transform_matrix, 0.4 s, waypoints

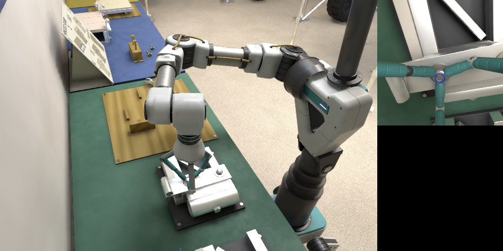R 519 45 56, 0 0 -100, -78 62 0, 14, tips 0 -13 166, 11 6 166, -12 7 167. Base. Camera 658 509 730, -21 -72 -66, -96 28 0
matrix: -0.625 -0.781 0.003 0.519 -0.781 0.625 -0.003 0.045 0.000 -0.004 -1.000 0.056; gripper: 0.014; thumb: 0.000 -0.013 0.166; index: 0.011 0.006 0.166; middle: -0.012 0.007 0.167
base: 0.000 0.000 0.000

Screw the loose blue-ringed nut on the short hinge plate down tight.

matrix: -0.992 -0.124 -0.002 0.519 -0.124 0.992 0.000 0.046 0.002 0.000 -1.000 0.057; gripper: 0.000; thumb: 0.000 -0.006 0.163; index: 0.003 0.002 0.162; middle: -0.004 0.002 0.163
